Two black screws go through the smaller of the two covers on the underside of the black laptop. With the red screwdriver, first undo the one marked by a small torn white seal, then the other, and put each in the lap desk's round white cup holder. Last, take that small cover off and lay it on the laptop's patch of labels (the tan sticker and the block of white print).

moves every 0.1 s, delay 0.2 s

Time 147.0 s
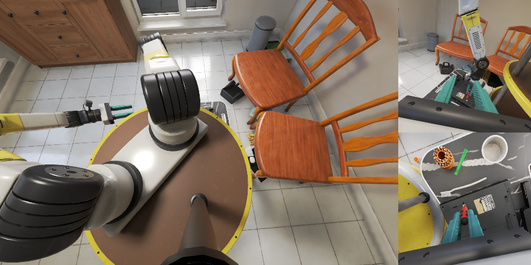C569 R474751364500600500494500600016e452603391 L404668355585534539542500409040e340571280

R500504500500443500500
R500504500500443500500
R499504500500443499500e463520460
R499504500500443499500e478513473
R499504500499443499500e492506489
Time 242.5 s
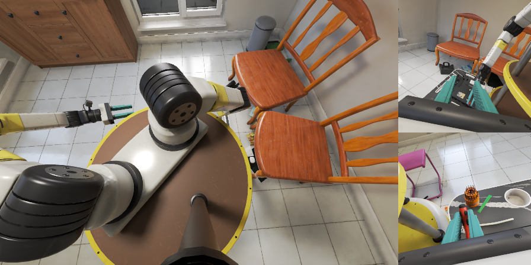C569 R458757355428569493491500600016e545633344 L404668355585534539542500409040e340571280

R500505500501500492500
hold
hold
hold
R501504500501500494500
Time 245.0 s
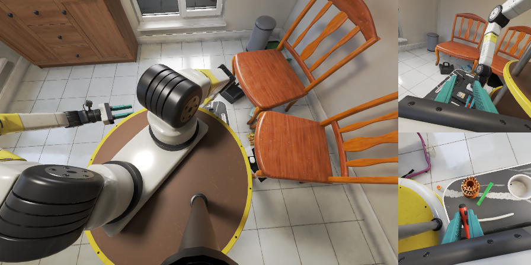C569 R455761354458591496491500600016e528626370 L404668355585534539542500409040e340571280

hold
R500499500
hold
R500496500
R502494500499502500500
R508492502496509498500
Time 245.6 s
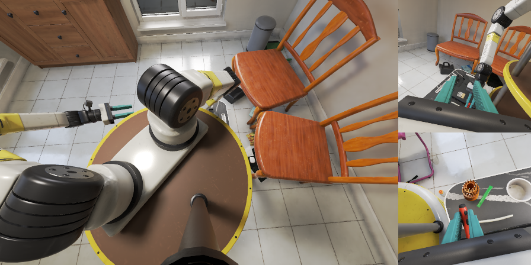C569 R455760354453588496491500600016e533626366 L404668355585534539542500409040e340571280

R514492505492517496500
R522496507488527494500
R530500510484536491500e512491497
R534502512483541490500e513492495
R535503512484543490500e512494494
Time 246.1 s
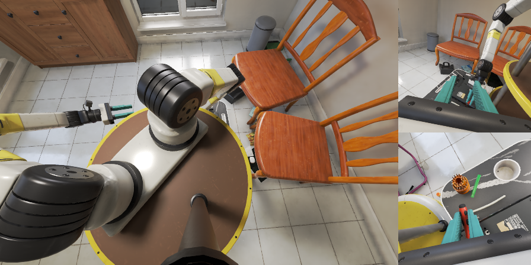C569 R463757357459591497524514596016e537622366 L404668355585534539542500409040e340571280

R536504512485545491500e514496490
R536504513487545491500e515498486
R536503513488545491500e517501481
R535503512489546491500e518504476
R535503512491546491500e515504478
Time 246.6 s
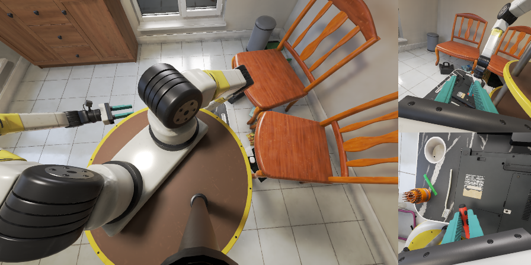C569 R482759364473596498589525539016e545619361 L404668355585534539542500409040e340571280

R536503512493546490500e509501487
R536503512494547491500e505498494
R536503512495547491500e503496500
R536502512497547492500e502497501
R535502513499547492500e501497502
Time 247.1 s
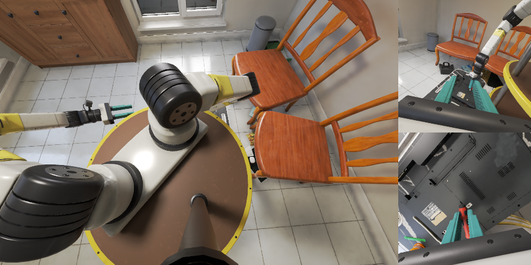C569 R502761370489599500587510451016e552619352 L404668355585534539542500409040e340571280

R532503511500543492500e499498503
R527505509500537493500e496500505
R519507506501525496500e496505501
R511510503501514498500
R504511501501506499500
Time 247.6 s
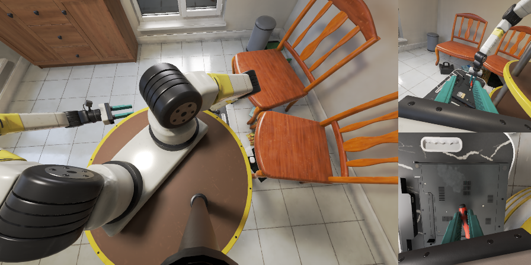C569 R518763376503600501528500404016e552618353 L404668355585534539542500409040e340571280

R501510501
R499507500
R500504499500500500516
R500502499
hold
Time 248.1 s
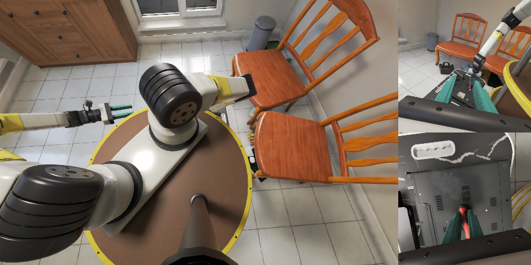C569 R520769376504600501520500402016e549622352 L404668355585534539542500409040e340571280

hold
hold
hold
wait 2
R500495500
R500491499500500501500
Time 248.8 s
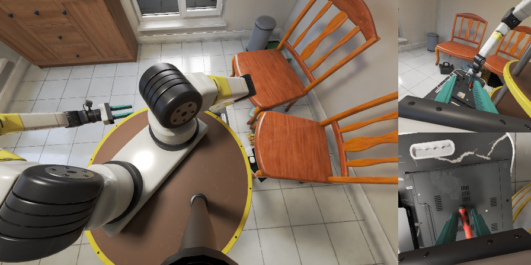C569 R520769376504600501520500402032e549622353 L404668355585534539542500409040e340571280

R498487498500500502500
R494484496500501503540
R485486489500502502540
R475491482499503501540e501499499
R464497475499504501540e494507502
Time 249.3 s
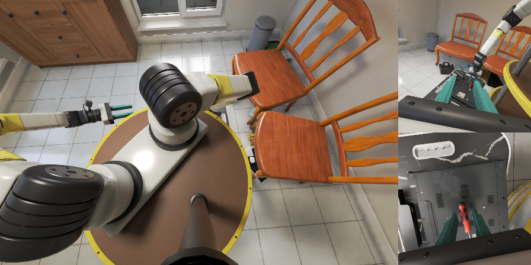C569 R519764376501600501519501402032e552618352 L404668355585534539542500409040e340571280

R459501471500504501540e487511507
R458503469500504500521e485515504
R461504472500504500500e484517502
R471503479500503500500e486512505
R482501487500502500500e490507504
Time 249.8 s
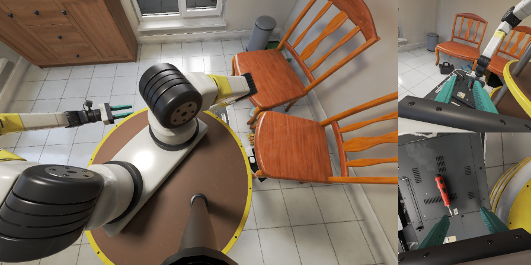C569 R500763363500600500512500401072e549622353 L404668355585534539542500409040e340571280

R492500493e496504501
Re499502500
hold
hold
R500502500
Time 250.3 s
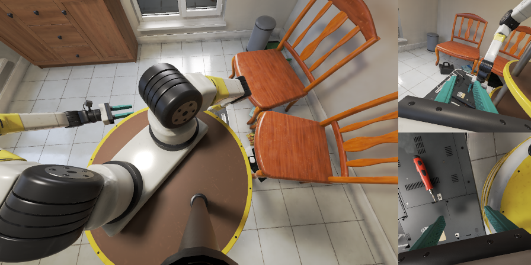C569 R491764356500600500509500400092e545626354 L404668355585534539542500409040e340571280

R500506500
R500510499
R500512499501500500494e490506505
R499511499e490505506
R500508500e493504502
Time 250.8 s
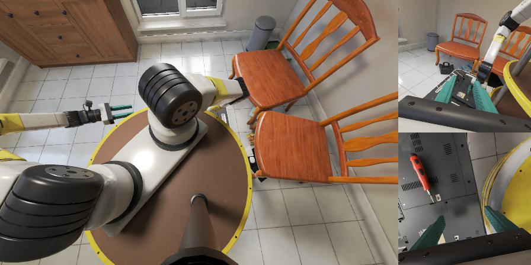C569 R491767356500600500509500400092e544628353 L404668355585534539542500409040e340571280

R501504500e497503500
R500502500e498502500
Re499501500
hold
hold
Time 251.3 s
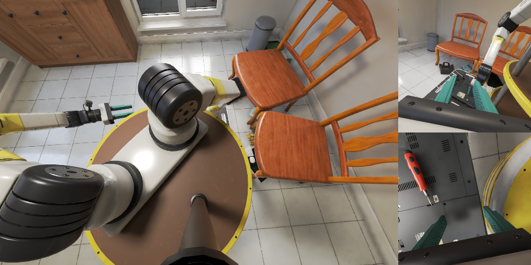C569 R491770356500600501509501400086e541630355 L404668355585534539542500409040e340571280

R500501500499499500460
R500501500499499500460
R500501500500500500460
hold
hold
R500501501499500500460
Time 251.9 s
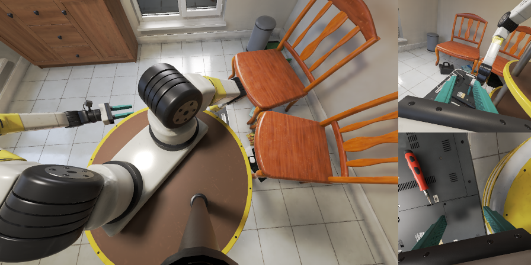C569 R491770356500600501509501400086e541630355 L404668355585534539542500409040e340571280

R500501501500500500460
R500501501500500500460
R500501499500500500490
R500501499500500500490
R500501499500500500490
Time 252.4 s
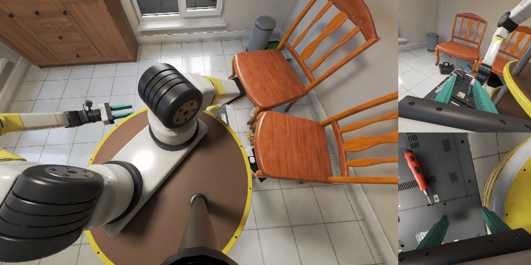C569 R491770357500600500509500400076e540630355 L404668355585534539542500409040e340571280

hold
hold
hold
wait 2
R500500499
R500499499
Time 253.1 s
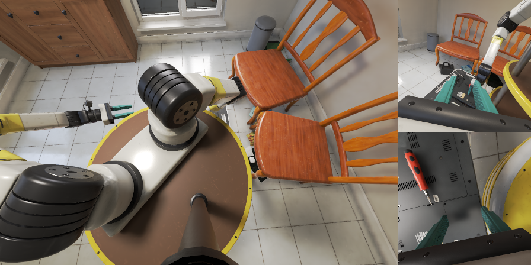C569 R491770356500600500509500400076e540630355 L404668355585534539542500409040e340571280

hold
R500498500
R500497500
R500496500
R500496500
R500495500
R501495499
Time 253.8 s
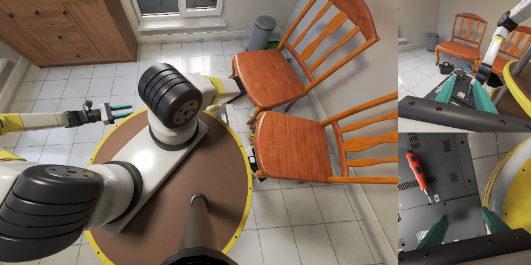C569 R491769356500600500509500400076e541629356 L404668355585534539542500409040e340571280

R500495500
R498493504
R496492510e499495506
R492494519
R488496527
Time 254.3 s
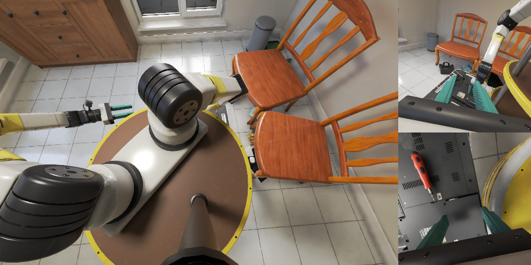C569 R490766358500600500509500400076e542627357 L404668355585534539542500409040e340571280

R486498532
R485499533e480497520
R487500530
R489502525
R494506516
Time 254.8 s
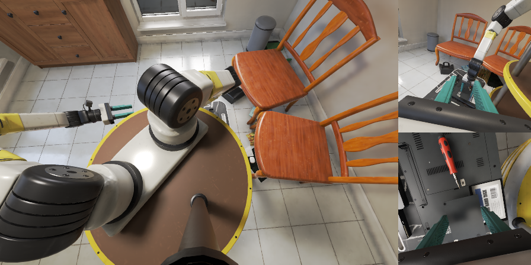C569 R484765373500600500509500400076e534625366 L404668355585534539542500409040e340571280

R497509507
R499508502
R500506500
R500504500
R500502499
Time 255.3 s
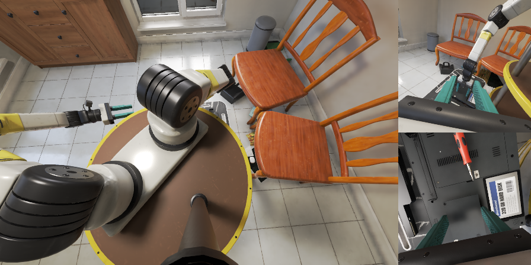C569 R481769380500600500509500400076e527626370 L404668355585534539542500409040e340571280

hold
hold
hold
R500499500500500500516
hold
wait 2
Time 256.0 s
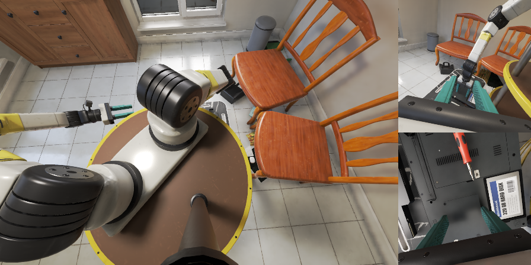C569 R481770379500600500509500400076e526627370 L404668355585534539542500409040e340571280

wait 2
R500498499
R500496499
R500489500
R500481500e511489502
R500471499
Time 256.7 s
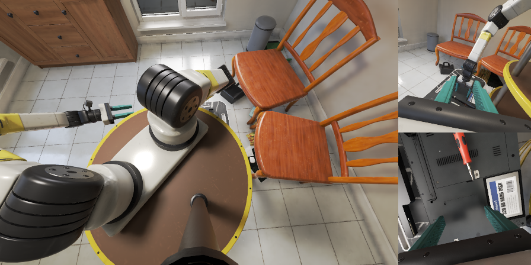C569 R481769379500600500510500400092e527627370 L404668355585534539542500409040e340571280

R500460499
R500453500e518467509
R501450499e518466508
R500457499e514470507
R500470499
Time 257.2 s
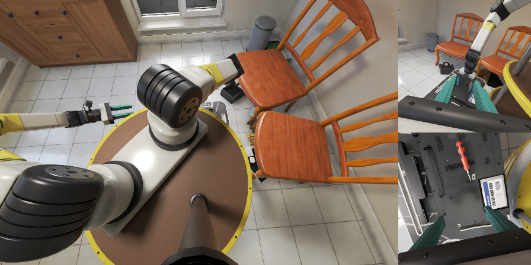C569 R481749380500600500509500400092e535615373 L404668355585534539542500409040e340571280

R500483499
hold
R500498500
hold
hold
